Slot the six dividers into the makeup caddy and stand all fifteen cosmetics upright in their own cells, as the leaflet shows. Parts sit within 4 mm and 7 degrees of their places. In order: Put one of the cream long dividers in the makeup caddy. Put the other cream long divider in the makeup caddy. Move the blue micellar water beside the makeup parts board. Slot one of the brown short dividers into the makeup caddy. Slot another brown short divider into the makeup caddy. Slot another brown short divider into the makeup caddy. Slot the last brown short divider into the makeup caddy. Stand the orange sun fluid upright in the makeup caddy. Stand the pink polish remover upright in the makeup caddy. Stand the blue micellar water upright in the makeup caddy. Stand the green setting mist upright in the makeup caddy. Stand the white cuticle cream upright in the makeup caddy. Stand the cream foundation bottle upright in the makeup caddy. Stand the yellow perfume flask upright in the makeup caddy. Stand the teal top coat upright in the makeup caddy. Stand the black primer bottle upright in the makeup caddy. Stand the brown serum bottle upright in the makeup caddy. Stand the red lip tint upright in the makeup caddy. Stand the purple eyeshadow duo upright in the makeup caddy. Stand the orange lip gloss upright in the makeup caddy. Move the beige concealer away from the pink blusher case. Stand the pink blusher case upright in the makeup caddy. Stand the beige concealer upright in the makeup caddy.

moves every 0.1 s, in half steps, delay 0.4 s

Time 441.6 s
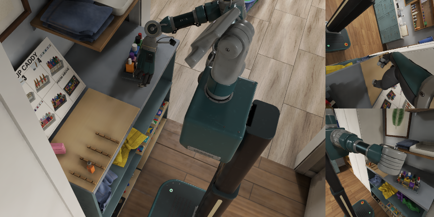C557 R493791472459591492518499402048t515515625i524578625m507578625r490541566l479540559e579717505

R456500398503482493500
R452498399503482493500
R450498400503482493500
R448498402504480495500
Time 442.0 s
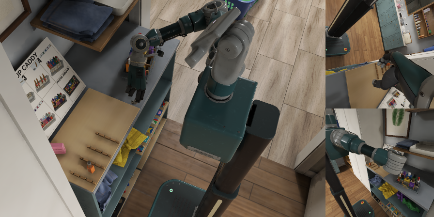C557 R485791450465593489531500405048t515515625i524578625m507578625r490541566l479540559e564727504

R447500403504480495500
R444498402504482495500
R442498403504482495500
R442498403504482495500
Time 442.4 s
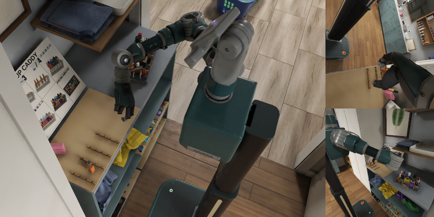C557 R475791430472595486544500410048t515515625i524578625m507578625r490541566l479540559e542737498

R442502406504482495500
R443508408505482496500
R444518412505482496500
R453534425503486498500
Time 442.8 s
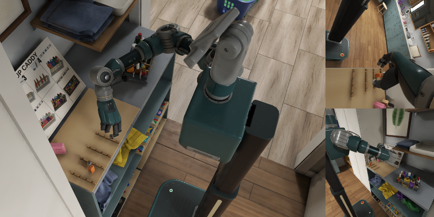C557 R463791410478596485556500417048t515515625i524578625m507578625r490541566l479540559e519742485

R466546446502490499500
R483548470
R493540487501498502500
R499524496
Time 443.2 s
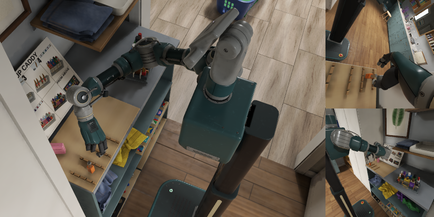C557 R451793391484598486566500425048t515515625i524578625m507578625r490541566l479540559e500743466

hold
hold
hold
hold
